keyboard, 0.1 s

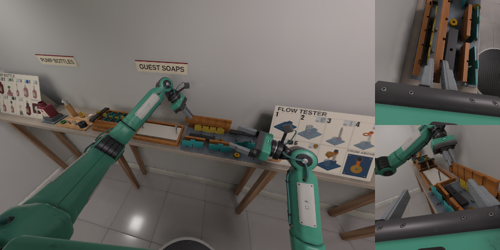R 203 370 362, -83 7 55, 55 2 83, 110. L 16 411 560, 63 77 -14, -21 0 -98, 14. Base. Camera 1350, 0 65 76, 100 0 0

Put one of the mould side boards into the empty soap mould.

L> a18 w5 x14
